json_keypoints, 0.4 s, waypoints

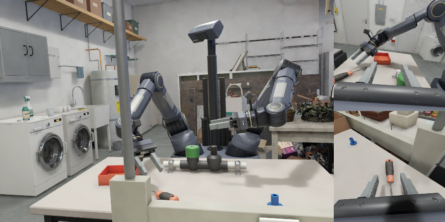R 680 -172 87, 56 62 -55, 74 -67 0, 52. L 506 24 207, -1 -99 -14, -100 1 5, 59. Base. Camera 1521 81 373, -97 -22 -10, -22 97 -5
{"right": {"points": [612.9, -246.3, 153.5, 653.1, -148.0, 87.1, 706.5, -196.0, 87.2]}, "left": {"points": [507.4, 143.2, 224.8, 466.6, 24.7, 209.5, 545.2, 24.3, 205.4]}, "base": [0.0, 0.0, 0.000]}

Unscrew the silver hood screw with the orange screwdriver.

{"right": {"points": [620.5, -234.4, 128.5, 660.7, -136.1, 62.1, 714.1, -184.0, 62.2]}, "left": {"points": [507.7, 142.3, 225.2, 466.8, 23.8, 209.9, 545.5, 23.4, 205.8]}, "base": [0.1, -0.1, -0.001]}
